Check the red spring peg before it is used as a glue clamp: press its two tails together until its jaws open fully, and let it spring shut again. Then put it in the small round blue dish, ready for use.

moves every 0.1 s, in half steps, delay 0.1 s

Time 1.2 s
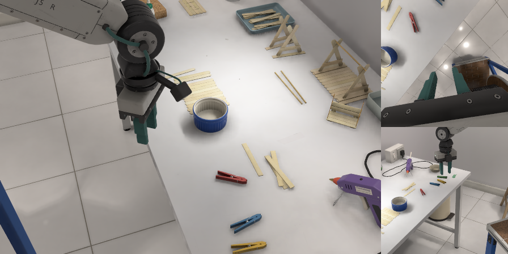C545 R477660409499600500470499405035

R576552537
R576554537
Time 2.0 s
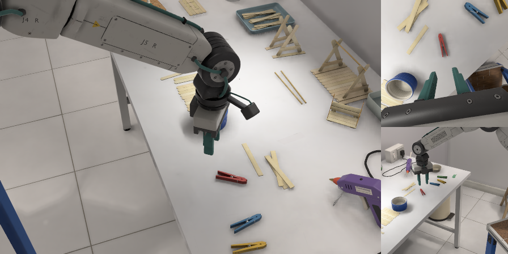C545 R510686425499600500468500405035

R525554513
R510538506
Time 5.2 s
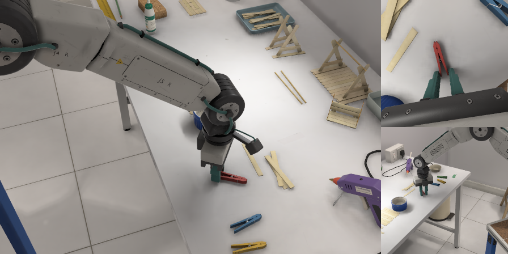C545 R513708422500600500468500405030

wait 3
R505500499
R512500496
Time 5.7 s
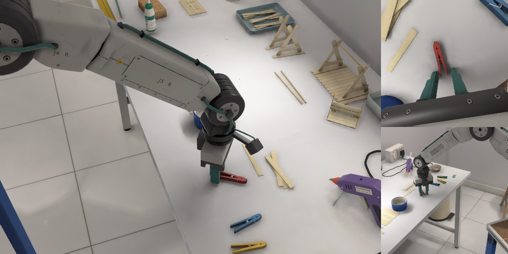C545 R513708422500600500468500405030

R521500492
R530500490
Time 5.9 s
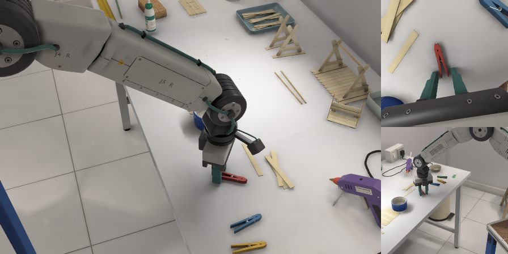C545 R514708422500600500468500405030

R535502489
R534500490
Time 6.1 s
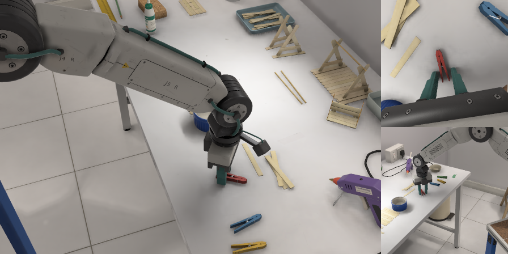C545 R518708421500600500468500405030

R524500491
R518498494
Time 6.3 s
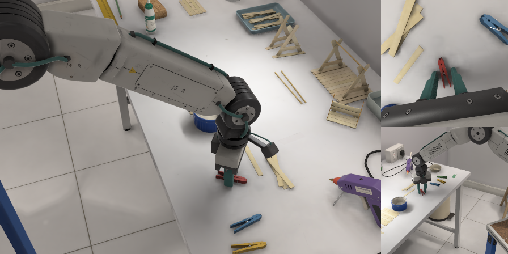C545 R522708419500600500468500405030

hold
hold
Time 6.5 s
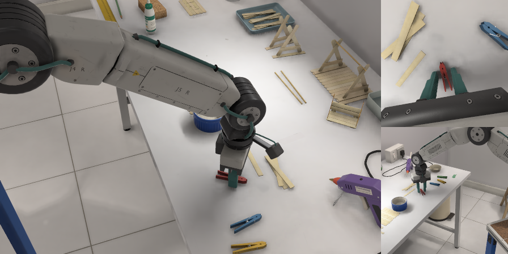C545 R523708419500600500468500405030

hold
R500500500500500500478
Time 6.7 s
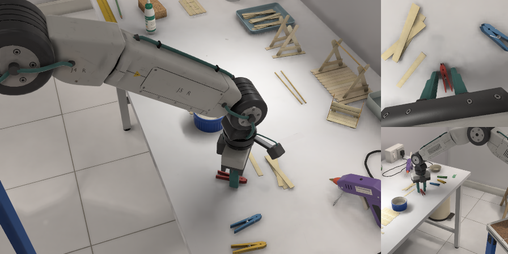C545 R524708419500600500468500405030

hold
hold
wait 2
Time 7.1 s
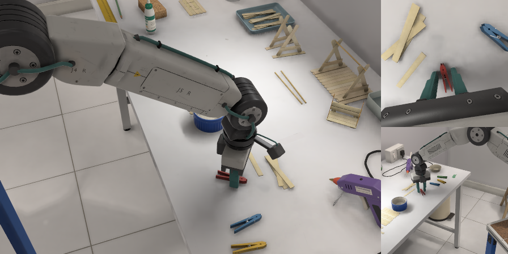C545 R524708419500600500468500405025

hold
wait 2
R500486500500500500504
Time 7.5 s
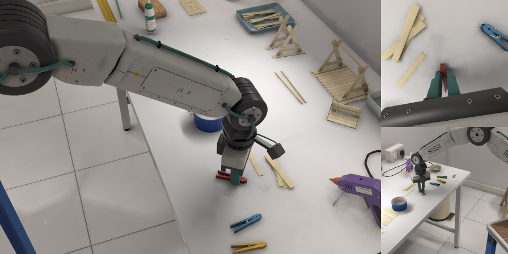C545 R524708419500600500468500405012

R500468500
R498442508500496500500
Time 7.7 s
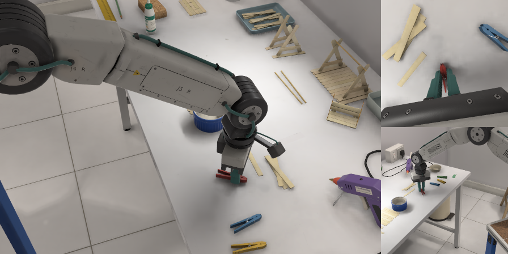C545 R524706419500600500468500405012

R496424521500490500500
R491426546500482500500
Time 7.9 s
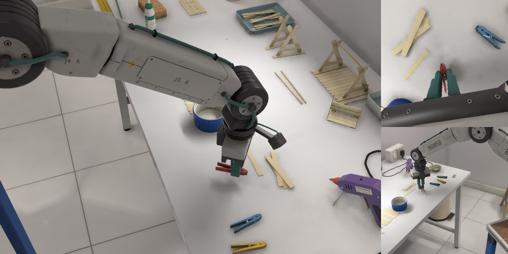C545 R524701419500600500469500405012

R485448571499476502500
R481472585499472502500
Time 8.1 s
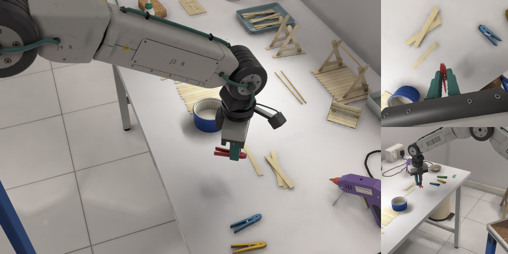C545 R522691426500600500478500402012

R482490592500472500500
R481498594500472500500
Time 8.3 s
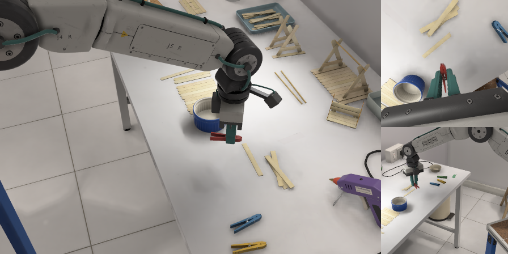C545 R520689436499600500489500401012

R481500594500472500500
R482500592500472500500
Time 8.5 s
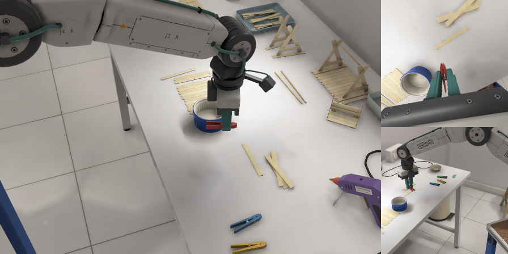C545 R518689446499600499499499400012

R482504592502472501500
R482510583502474501500
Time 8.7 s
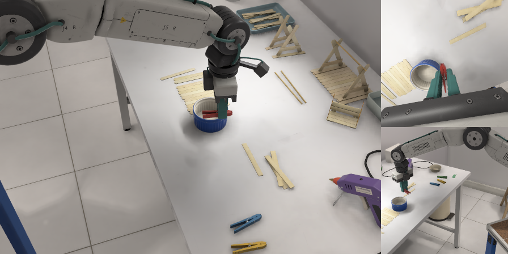C545 R516689456499600499510499401012

R485516568501474498500
R491518541501480498500
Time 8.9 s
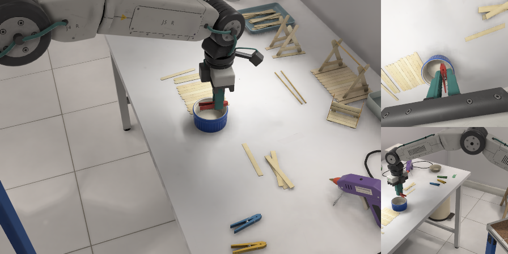C545 R514690465499600499520500402012

R496518518500486500500
R500512504
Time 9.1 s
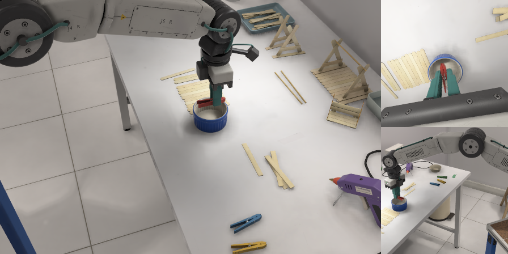C545 R514692469500600500527500404012

hold
hold
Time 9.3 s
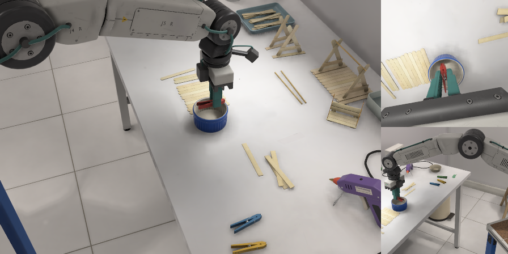C545 R513694469500600499529499404012

hold
R497506498
R496514495503500499500
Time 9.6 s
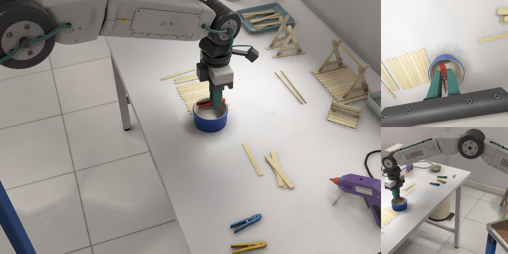C545 R513694469500600499529500404012

R498524496
R498530499500500500500
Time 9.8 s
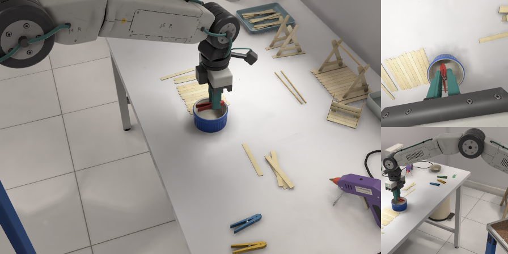C545 R513696468500600501529501404012

R500534500
R502532501
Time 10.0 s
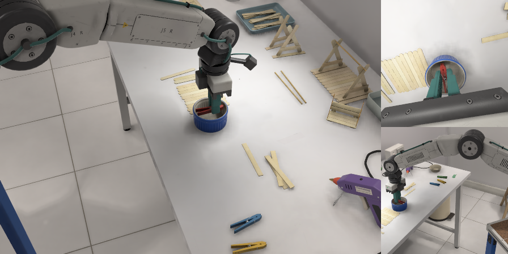C545 R513699468500600500529500404012

R500530500
R498524499
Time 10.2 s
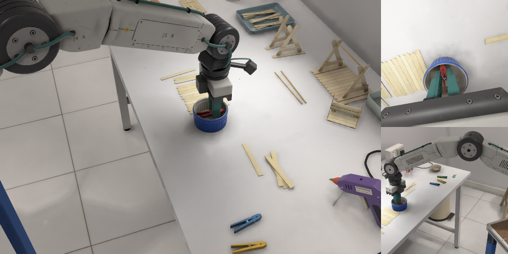C545 R513703469500600500529500404012

R500516500
R500510500
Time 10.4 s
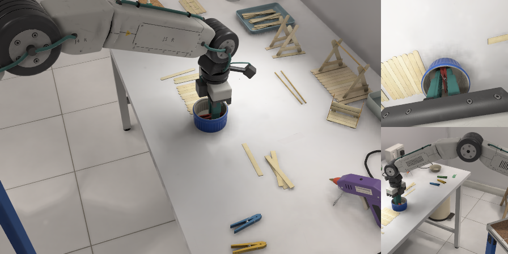C545 R513705468500600500529500404012

R500504500
hold
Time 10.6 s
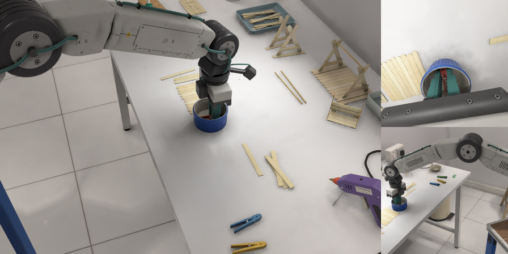C545 R513706469500600500529500404012

hold
R500502500500500500514
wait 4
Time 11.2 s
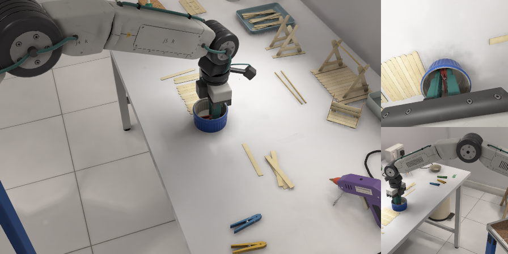C545 R513706469500600500529500404020

hold
R500492500
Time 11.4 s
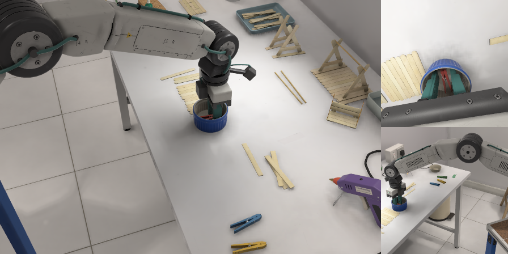C545 R513706469500600500529500404026

R500478500
R500452500
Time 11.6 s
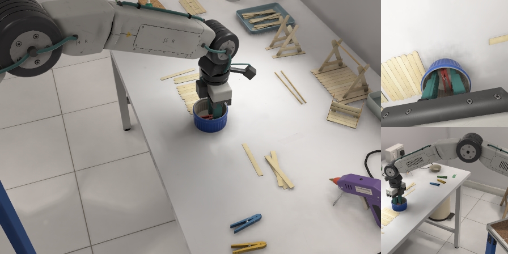C545 R513705469500600500529500404026

R500420500
R500400500
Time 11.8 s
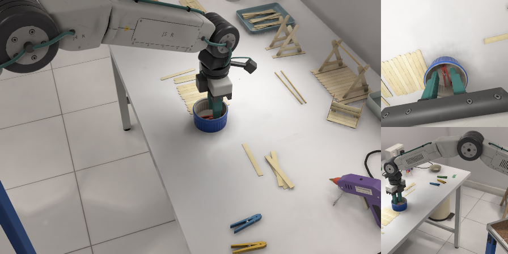C545 R513699469500600500529500404026

R498398499
R498414499
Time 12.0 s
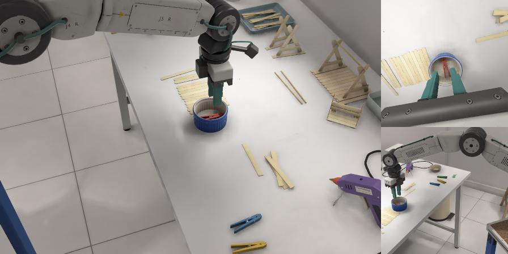C545 R513688469500600500529500404026

R500440500
R500470500
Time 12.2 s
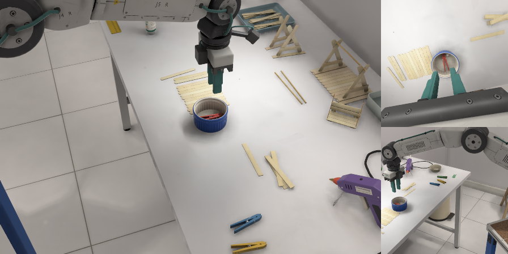C545 R513680468500600500529500404026

R500488500
hold
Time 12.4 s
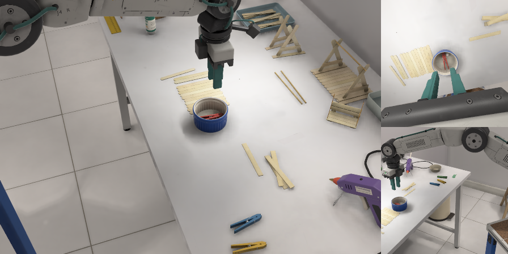C545 R513677468500600500529500404026

hold
hold
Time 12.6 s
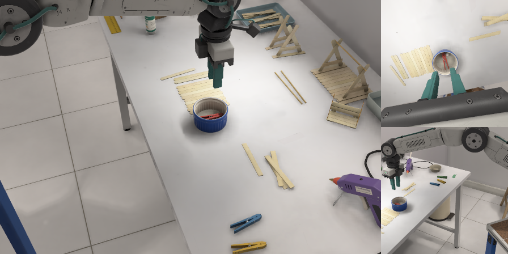C545 R513676469500600500529500404026

hold
hold
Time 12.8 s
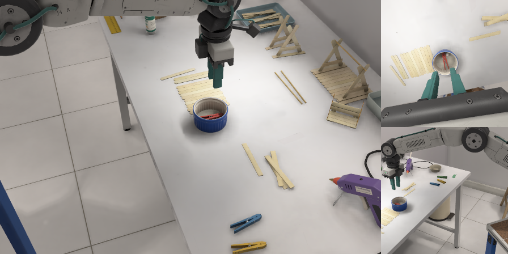C545 R513676469500600500529500404026

hold
hold
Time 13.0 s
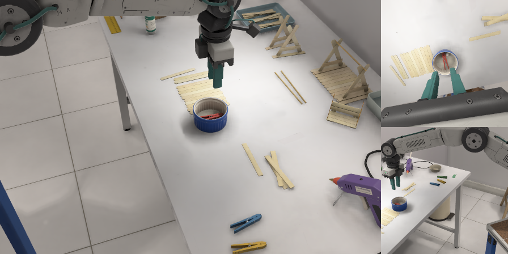C545 R513676469500600500529500404026

hold
hold
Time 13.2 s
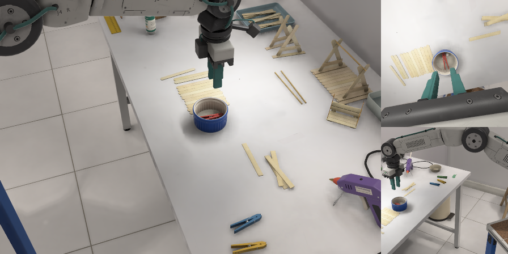C545 R513676469500600500529500404026

hold
hold
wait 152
done
